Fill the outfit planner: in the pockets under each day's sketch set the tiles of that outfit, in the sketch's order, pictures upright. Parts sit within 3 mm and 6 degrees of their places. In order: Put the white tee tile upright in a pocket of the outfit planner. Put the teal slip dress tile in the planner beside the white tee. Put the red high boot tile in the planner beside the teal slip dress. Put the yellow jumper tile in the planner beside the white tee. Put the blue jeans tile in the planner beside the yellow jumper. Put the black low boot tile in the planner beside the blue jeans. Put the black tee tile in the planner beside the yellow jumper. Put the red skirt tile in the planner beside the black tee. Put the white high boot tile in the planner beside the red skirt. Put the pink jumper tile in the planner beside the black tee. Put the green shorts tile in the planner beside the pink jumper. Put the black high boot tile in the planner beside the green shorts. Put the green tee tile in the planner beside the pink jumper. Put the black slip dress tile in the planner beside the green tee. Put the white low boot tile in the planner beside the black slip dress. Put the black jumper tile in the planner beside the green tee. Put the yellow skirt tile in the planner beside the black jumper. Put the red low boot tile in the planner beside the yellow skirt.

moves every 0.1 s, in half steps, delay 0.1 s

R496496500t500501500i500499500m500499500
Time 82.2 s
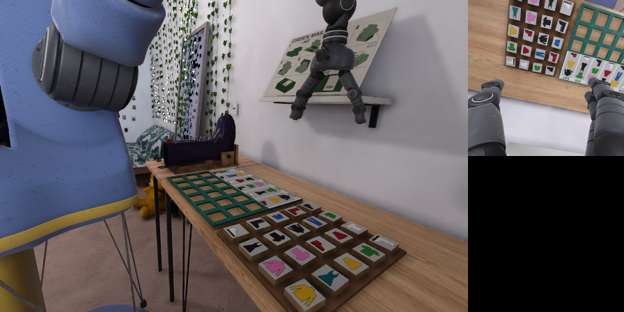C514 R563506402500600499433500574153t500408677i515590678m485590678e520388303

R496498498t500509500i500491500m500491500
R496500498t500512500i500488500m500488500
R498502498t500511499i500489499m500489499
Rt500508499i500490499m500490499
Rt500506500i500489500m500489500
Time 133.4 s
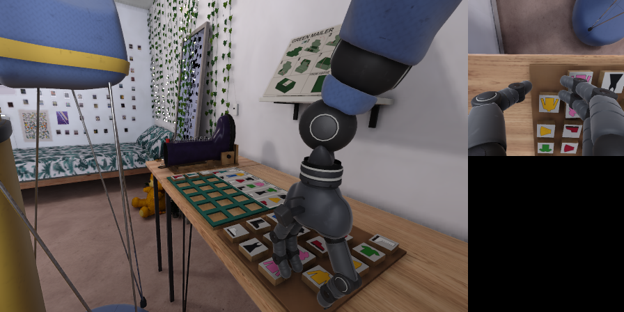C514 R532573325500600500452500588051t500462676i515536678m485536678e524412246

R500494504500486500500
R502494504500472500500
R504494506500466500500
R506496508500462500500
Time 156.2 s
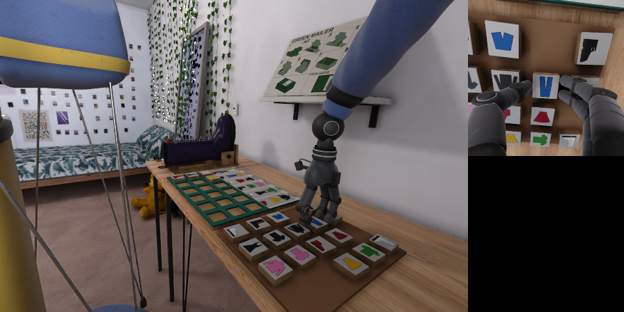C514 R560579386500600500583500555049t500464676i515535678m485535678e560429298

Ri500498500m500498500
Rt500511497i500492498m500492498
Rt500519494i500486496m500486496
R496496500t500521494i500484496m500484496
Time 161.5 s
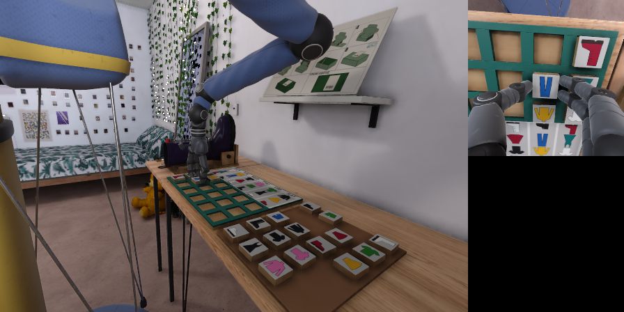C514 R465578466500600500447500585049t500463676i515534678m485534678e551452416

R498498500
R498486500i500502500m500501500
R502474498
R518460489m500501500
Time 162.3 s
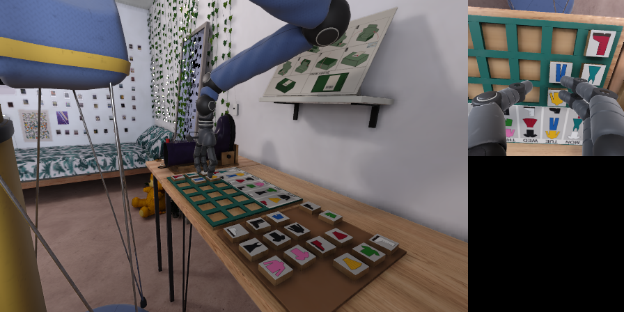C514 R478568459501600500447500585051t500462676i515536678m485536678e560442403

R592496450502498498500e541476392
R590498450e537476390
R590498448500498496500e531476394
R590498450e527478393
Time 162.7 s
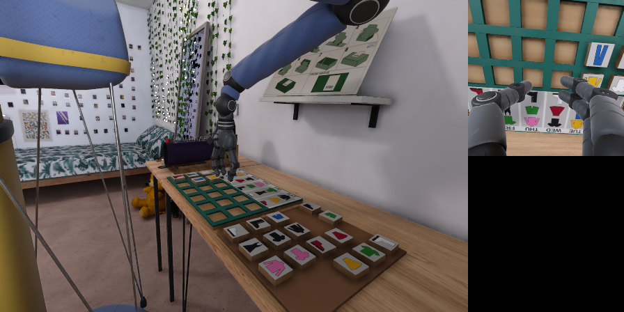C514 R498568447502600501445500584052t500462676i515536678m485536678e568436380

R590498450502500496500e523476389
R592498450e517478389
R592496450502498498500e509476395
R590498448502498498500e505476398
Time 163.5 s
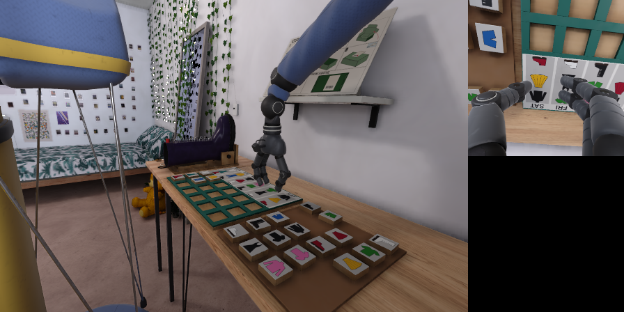C514 R539568425505600503444500583052t500462676i515536678m485536678e571426336

R588498450502498496500e490480422
R584500452502498496500e489486428
R576502456e489490438
R562508465502500496500
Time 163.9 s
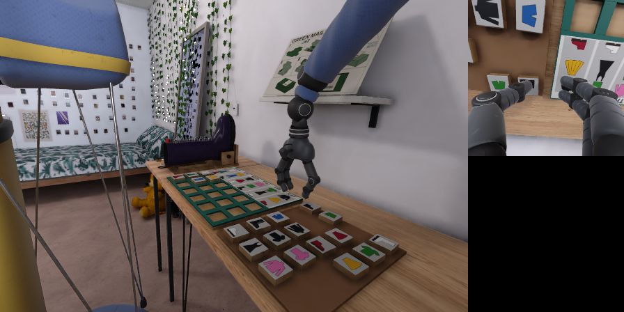C514 R558569414507600505443500582052t500462676i515536678m485536678e569422321

R545514474
R521516485500498498500
R506514498
R498508502500500498500
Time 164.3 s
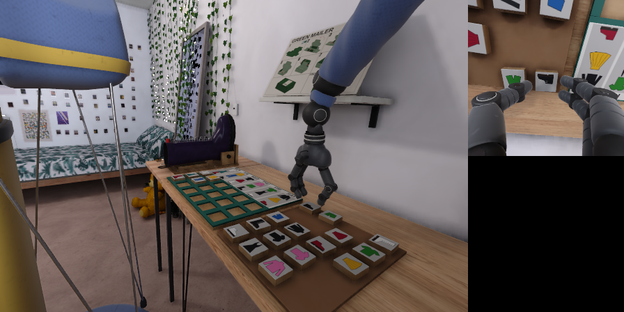C514 R564572411508600505442500582052t500462676i515536678m485536678e568424318

R496502500
hold
hold
hold
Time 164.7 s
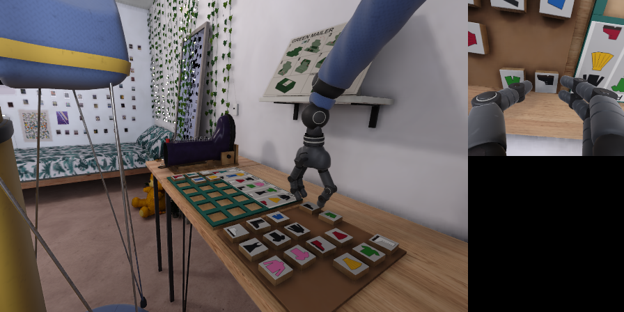C514 R564573410508600505442500582052t500462676i515536678m485536678e568424318

hold
R496504502
R496512502500498500500
R496520502
R498522500
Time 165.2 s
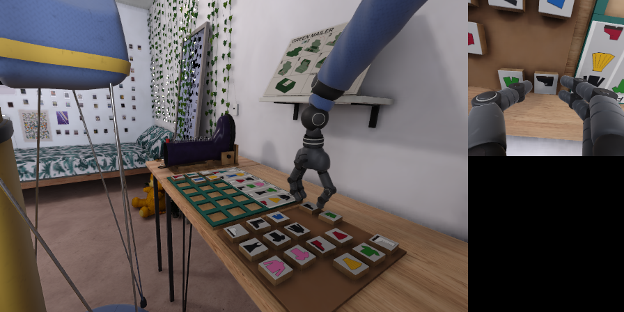C514 R564575411508600505442500581052t500462676i515536678m485536678e568426319

R498518500
R498510500
R496504500
hold
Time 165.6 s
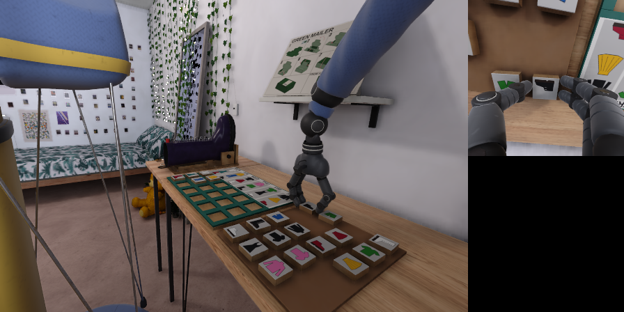C514 R564579411508600505442500581052t500462676i515536678m485536678e568428320

hold
Ri500501501
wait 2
R498498500t500504500i500496500m500496500
Ri500495500
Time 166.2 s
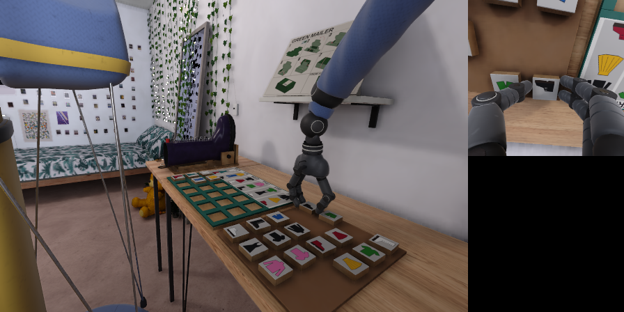C514 R564579411508600506442500581050t500463676i515535678m485535678e568428320

Rt500504500m500496500
Rt500499500i500499500m500501500
Rt500507499i500494499m500495499
Rt500516496i500488497m500488497
Rt500522493i500483495m500483495
hold
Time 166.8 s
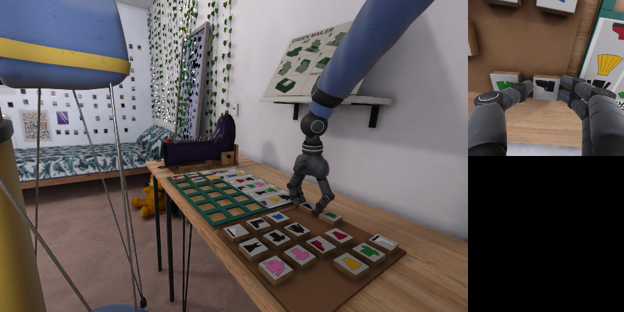C514 R564579411508600506442500581045t500467676i515534678m485533678e568428320

R498490500t500521494i500482496m500482496e502492500
R498480500t500520494e502486496
R488464505
R471448511
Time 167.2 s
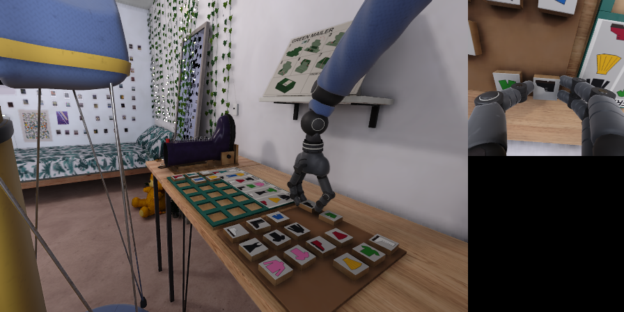C514 R563576411508600506442500581044t500467676i515533678m485533678e568425319

R447450521
R419468530498500502500e508500534
R404482539e511508554
R400492541498502502500e511514562
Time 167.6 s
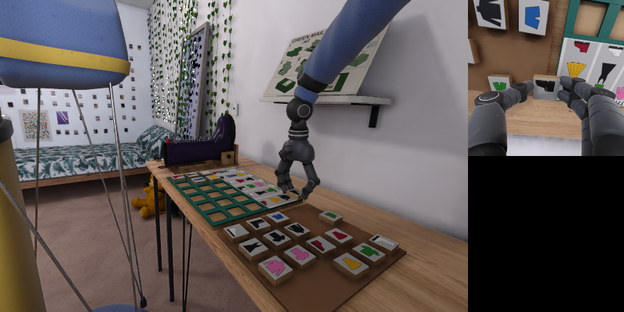C514 R548568417508600505442500581044t500467676i515533678m485533678e570424326

R400498541e509518570
R398498539498502502500e507522574
R398498539498500504500e504524578
R398498539498500504500e502524582
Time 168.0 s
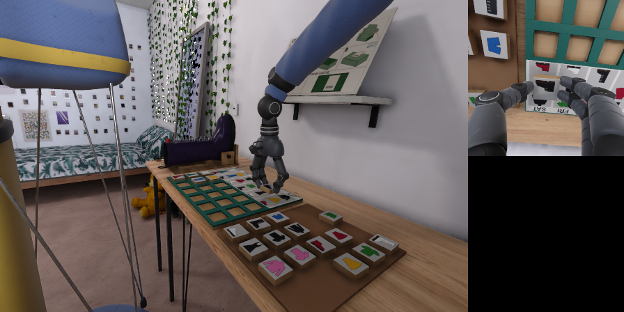C514 R526568426506600504443500582044t500467676i515533678m485533678e571429343

R400496539e498526584
R400496539498502502500e494528590
R400498539e490528595
R400498541498500504500e485528597
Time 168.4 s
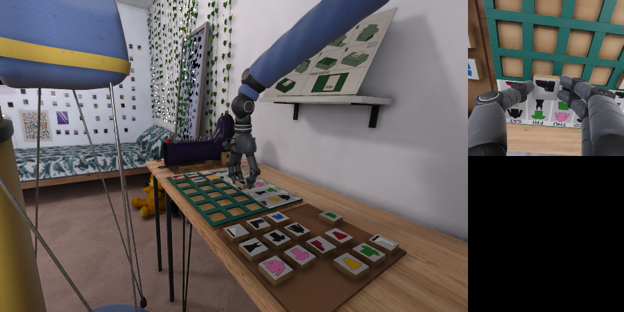C514 R505568435505600503444500583044t500467676i515533678m485533678e570435365

R400498539e481528597
R398498539498500502500e475530603
R398498539498502502500e469532604
R400498539498502502500e465530602
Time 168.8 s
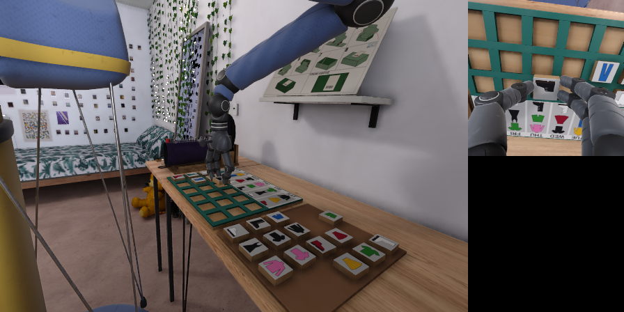C514 R483568444503600502444500583044t500467676i515533678m485533678e565441389

R400498539e461530600
R400498539498500502500e453528600
R402500537e451520598
R408502534498502502500e447494609
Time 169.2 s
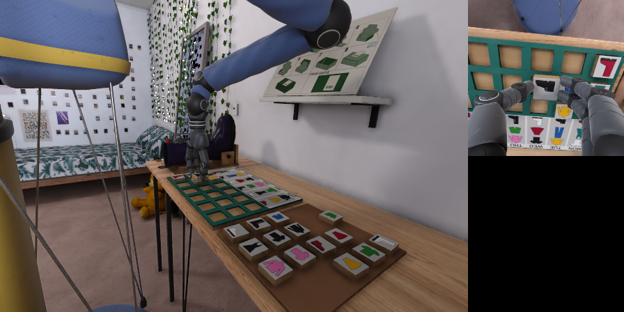C514 R462568452502600501444501583044t500467676i515533678m485533678e554447413

R423510530e456492588
R443518523500500504500e464510550
R465522512500500504500
R486520503
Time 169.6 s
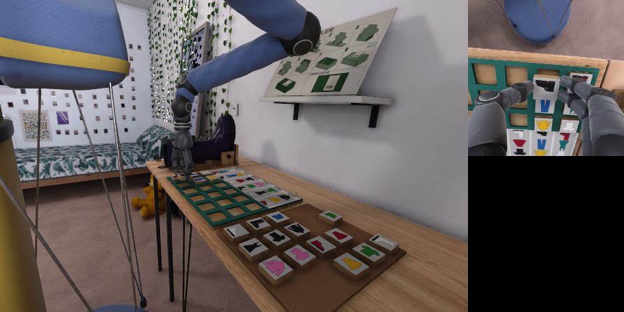C514 R449572457500600500445500584044t500467676i515533678m485533678e545448427

R498514500
R500506500500500500500
hold
hold
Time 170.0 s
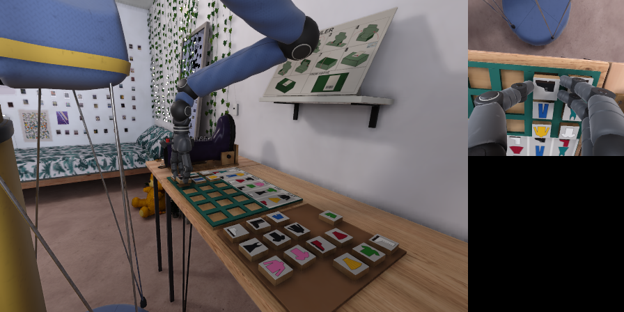C514 R449575457500600500445500584044t500467676i515533678m485533678e545450427

hold
hold
hold
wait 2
R498502498
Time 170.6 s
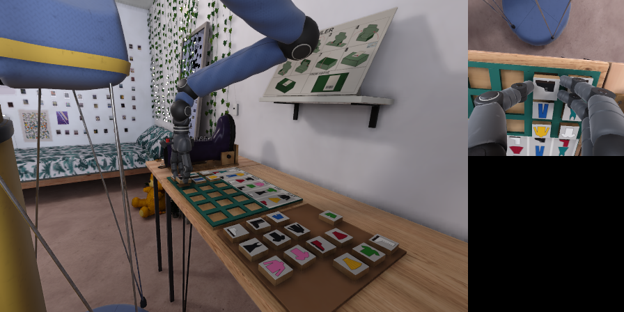C514 R449574457500600500445500584044t500467676i515533678m485533678e545450427

R498506496
R500508496
R498506498
R496506500
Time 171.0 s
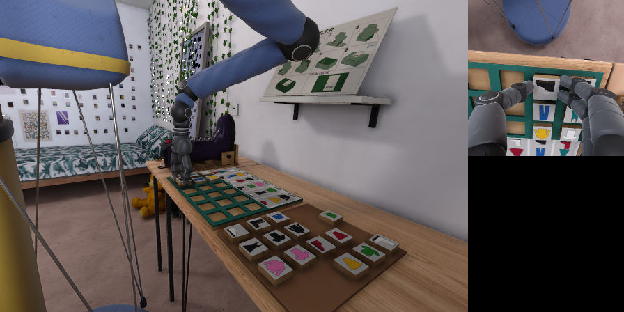C514 R450576456500600500445500584044t500467676i515533678m485533678e545451426

R496506500
R498504500
R498504500
hold
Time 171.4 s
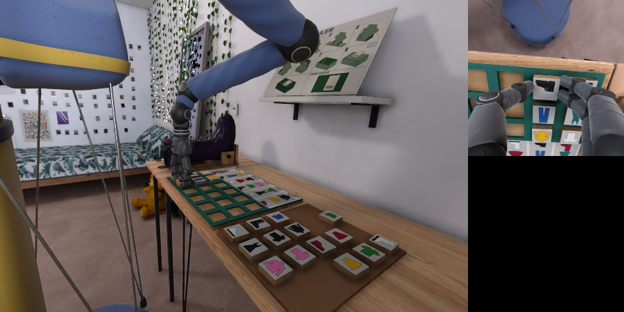C514 R449578456500600500445500584044t500467676i515533678m485533678e545452426

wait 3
Rt500510497i500491498m500491498
Rt500501500i500499500m500499500
Rt500499500i500502500m500501500
Rt500498500i500503500m500503500
hold
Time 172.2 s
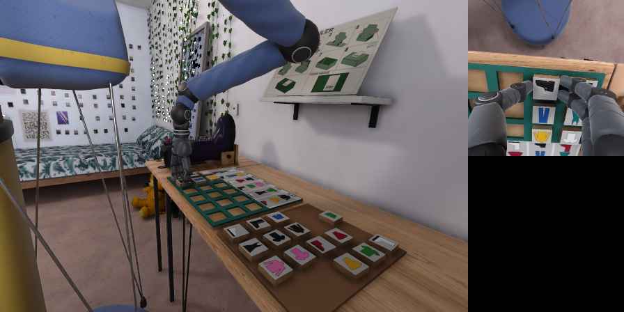C514 R449578456500600500445500584048t500464676i515535678m485534678e545452425

hold
R498492500
R498480500i500501500m500501500
R506466490500504498500
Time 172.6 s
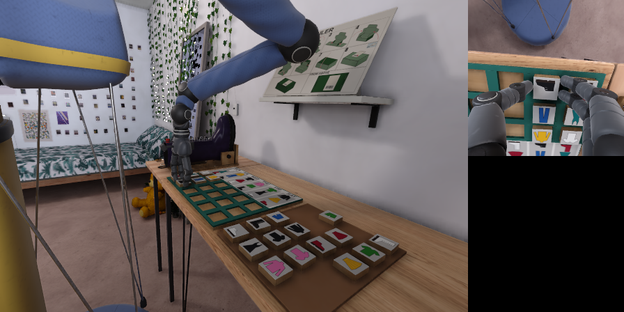C514 R450577456500600500445500584050t500463676i515536678m485536678e545451426

R521456471500510498500t500499500
R542460450498518500500e547464442
R561474431498530500500e560472409
R568488421500536500500e561482387
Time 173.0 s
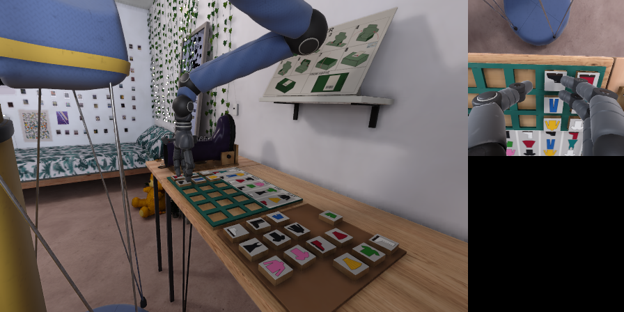C514 R457569449500600500455500589051t500463676i515537678m485536678e554444414

R570496417500536500500e558486373
R570498419500536500500e554484365
R570500419500538500500
R572498419498538500500
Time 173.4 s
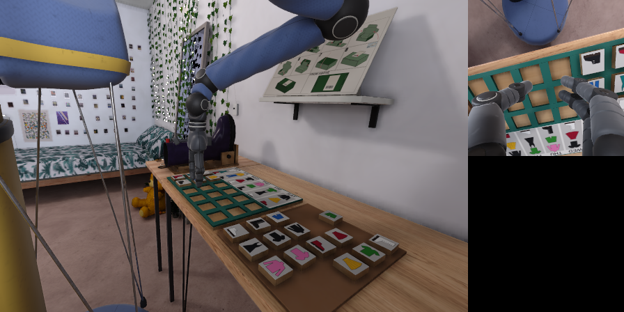C514 R472568430500600500481500598052t500463676i515537678m485536678e565442386

R570498419498538500500e531478348
R570498419500536498500e523474347
R570498419500536498500e514474339
R570498419500538500500e504470334
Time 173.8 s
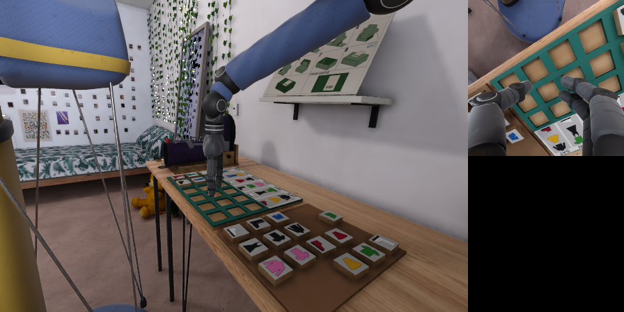C514 R488568412500600500509500600052t500463676i515537678m485536678e570437353

R572498419500538500500e492468334
R572498419500536500500e482466337
R570498419500536500500
R570498419500538498500
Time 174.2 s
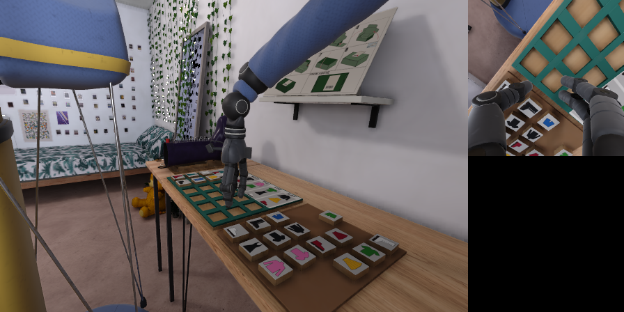C514 R504568394499600500537500593052t500463676i515537678m485536678e567429318

R570498419500538498500
R568498421500536500500e452468370
R565500425500536500500e453468388
R557504437500538498500
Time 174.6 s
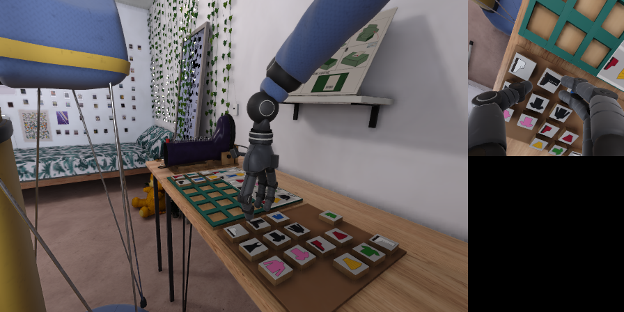C514 R520568376500600500562500579052t500463676i515537678m485536678e558423290

R542512450500536498500
R526516467500532500500
R511518485500524500500
R502514498500514498500
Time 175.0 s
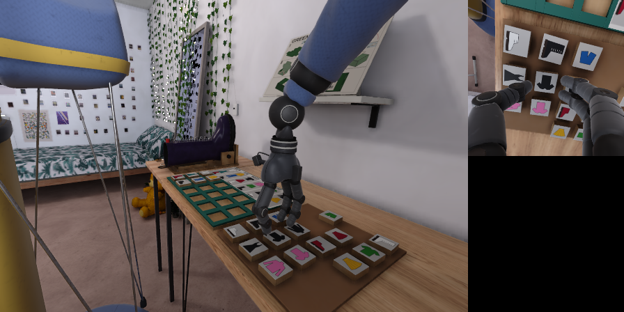C514 R528572366499600500580500560052t500463676i515537678m485536678e553422281

hold
hold
hold
hold
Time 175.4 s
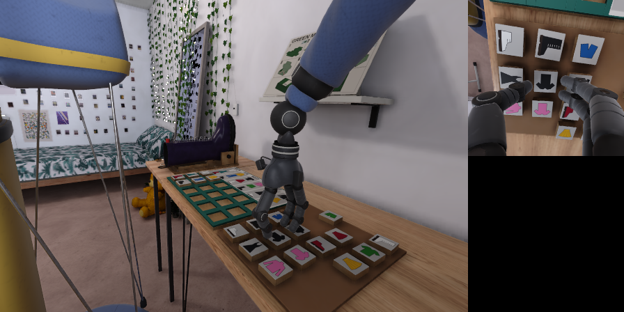C514 R528573366500600500582500557052t500463676i515537678m485536678e553423282

hold
R496496502
hold
hold
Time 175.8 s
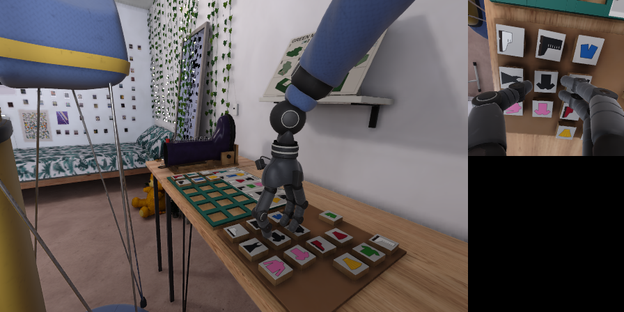C514 R528573367500600500582500557052t500463676i515537678m485536678e553423282

hold
R498504502
R498512502498500500500
R498518502e500518504
R498520500e496518494
